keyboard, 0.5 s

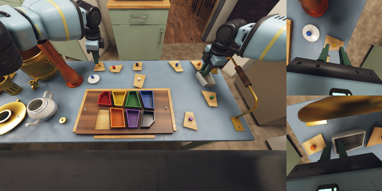R 321 430 412, -1 100 0, 7 0 -100, 22. L -247 397 472, -19 98 -2, -11 0 99, 32. Base. Head 0 58. Camera 1199, 0 85 52, 100 0 0

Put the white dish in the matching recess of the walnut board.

R> x22
